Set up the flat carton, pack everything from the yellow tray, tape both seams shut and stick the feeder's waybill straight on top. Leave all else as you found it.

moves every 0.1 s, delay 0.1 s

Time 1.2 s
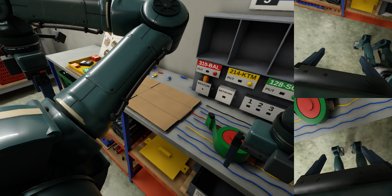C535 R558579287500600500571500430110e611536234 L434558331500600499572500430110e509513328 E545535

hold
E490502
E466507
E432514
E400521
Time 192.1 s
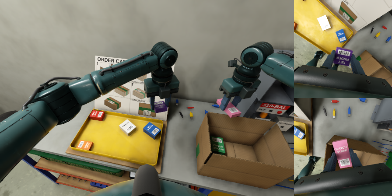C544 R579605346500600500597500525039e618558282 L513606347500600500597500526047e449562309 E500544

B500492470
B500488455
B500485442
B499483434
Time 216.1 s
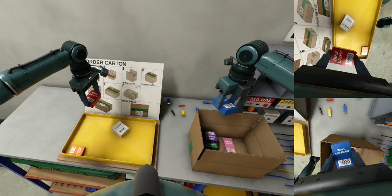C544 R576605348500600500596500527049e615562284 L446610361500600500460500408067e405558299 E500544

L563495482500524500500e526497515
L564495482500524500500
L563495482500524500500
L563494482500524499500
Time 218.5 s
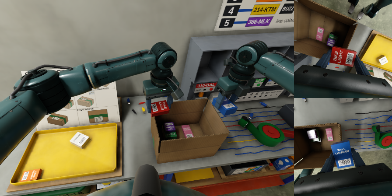C544 R576605348500600500596500527049e617562282 L512605343500600500404500473067e447555312 E500544

B500487463
B500493480
hold
hold
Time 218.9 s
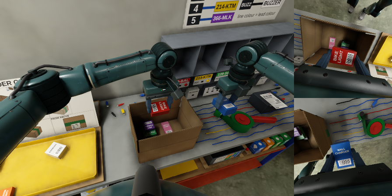C544 R576605348499600500596500527049e614562284 L512605343500600500404500473067e444555311 E500544

hold
hold
hold
L500523499
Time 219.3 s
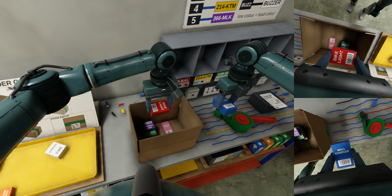C544 R576605348500600500596500527049e615562284 L512605343500600500404500473067e444555311 E500544

L500546498
L502554493
L504548490
L503544491
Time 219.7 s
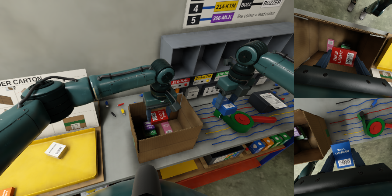C544 R576605348500600500596500527049e615562284 L512620341500600499404500473067e445563309 E500544

L500542495
L498539496497500499500
L497537492493500498500
L495531486489500497500
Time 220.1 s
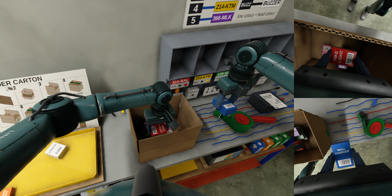C544 R576605348500600500596500527049e615562284 L512640338501600496404500473067e447574305 E500544

L493527483486500496500
L494524485488500496500
L496524489491499497500
L499522495
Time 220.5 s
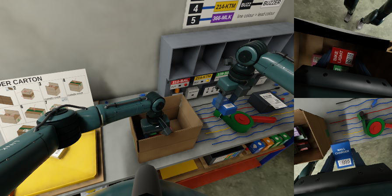C544 R576605348500600500596500527049e615562284 L510650333505598480404500473067e447579302 E500544

L499520499
L500512500
L500504500
hold
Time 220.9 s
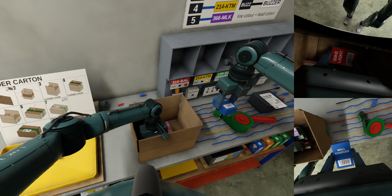C544 R576605348500600500596500527049e615562284 L510658331507597477404500472067e450582300 E500544

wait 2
L500500500
L500502500
L500504500
L500506500
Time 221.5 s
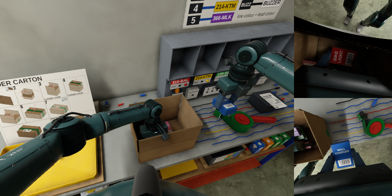C544 R576605348500600500596500527049e615562284 L510659331507597477404500472067e450582299 E500544

L500506500
L500506500
L500500500
hold
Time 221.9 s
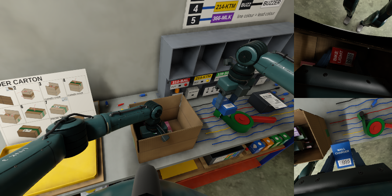C544 R576605348500600500596500527049e615562284 L509661331506597476404499472067e452583299 E500544

hold
hold
hold
hold
L500500500500500500513
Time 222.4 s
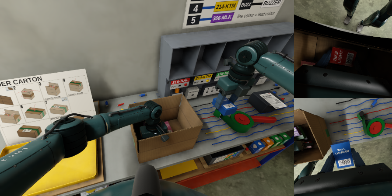C544 R576605348500600500596500527049e615562284 L509661331507597477404500472067e451583299 E500544

hold
hold
hold
hold
L500496500499501500500
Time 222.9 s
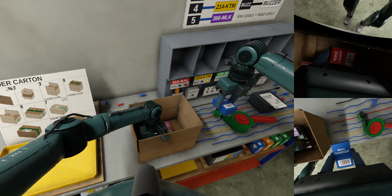C544 R576605348500600500596500527049e615562284 L509661331507597477404500472080e451583299 E500544

L499491500
L502477505504500501500
L504463512510500503500
L507450518515500504500
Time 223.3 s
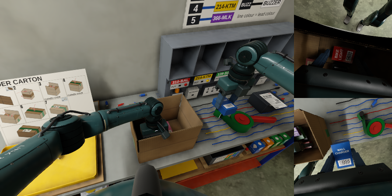C544 R576605348500600500596500527049e615562284 L510651334505598483404500473080e448579302 E500544

L508444520517500505500
L505439514512500503500
R498500500 L502436506e493469513
R479499502 L499435501
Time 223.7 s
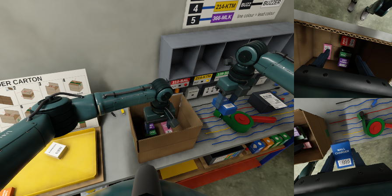C544 R576605348500600500596500527049e615562284 L512629339500600500404500473080e446571306 E500544

R454499504 L497438501
R438499506 L479456503499505501500
R436498506 L456478507499511501500
R436498506 L441493509500515500500
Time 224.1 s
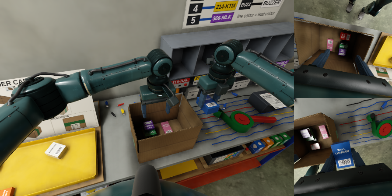C544 R553605350500600500596500527049e602565295 L503607341500600500402500480080e436559310 E500544

R436499506 L437497510500517500500
R439501505 L436498510500517500500
R443504505e457499519 L435499511499517500500
R461522504e470505509 L435499510499517500500e454491482
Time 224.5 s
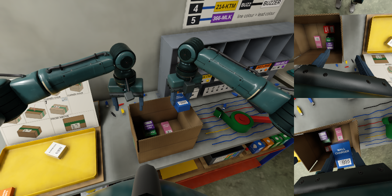C544 R530605352500600500596500527049e588566302 L480606344500600500400500502080e419558306 E500544

R482543504 L437499510500516500500
R496554507 L457499507500511501500
R498551510 L483500503500505501500
R498547508
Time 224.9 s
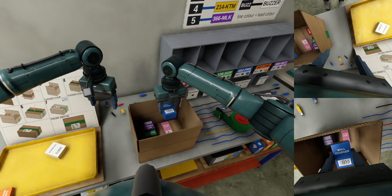C544 R522625355500600500596500527049e576573303 L458605348500600500402500521080e403555298 E500544

R500546504
R505541505503500501500
R510535508506500502500
R511530510508500502500
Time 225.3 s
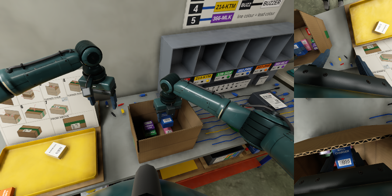C544 R523641357499600502596500527049e574578301 L458605348500600500402500521080e403555298 E500544

R510526509507499502500
R506523506505500501500
R502522502
R500515500
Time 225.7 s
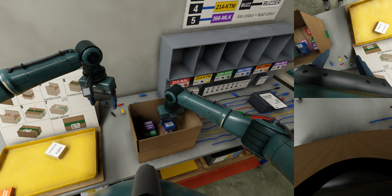C544 R526652361497599511596500527049e575582298 L458605348500600500402500521080e403555298 E500544

hold
hold
hold
R500500500
R500503501e500498502
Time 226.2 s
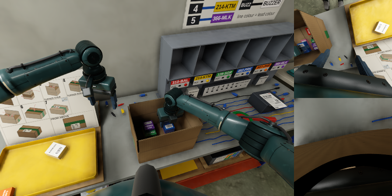C544 R526655360497599511596500527049e574584297 L458605348500600500402500521080e403555298 E500544

R500505500
R500505500
R499506499
R500500500
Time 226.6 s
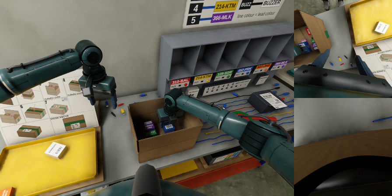C544 R526656361497599511596500527049e574583298 L459605348500600500402500521080e403555299 E500544

hold
hold
hold
hold
hold
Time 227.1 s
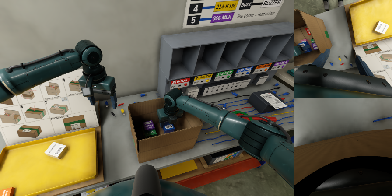C544 R526656361497599511596500527049e574583298 L459605348500600500402500521080e403555299 E500544

R500500500500500500513
hold
hold
hold
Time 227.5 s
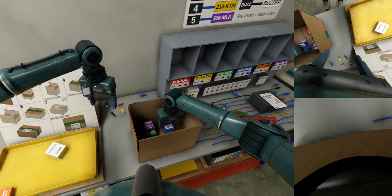C544 R526656361497599511596500527062e574583298 L458605348500600500402500521080e403555298 E500544

hold
R500498500
R500494500
R498483498498500500500
R494471494495499499500
R491459491493499498500
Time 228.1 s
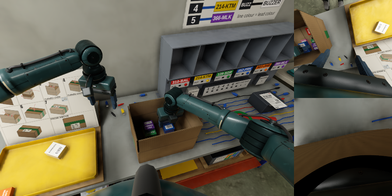C544 R526651360497600509596500527062e575581299 L458605348500600500402500521080e403555298 E500544

R489451490492500498500
R491445492494501498500
R496442496497500499500
R499441499e507475510 L497502494496500501500
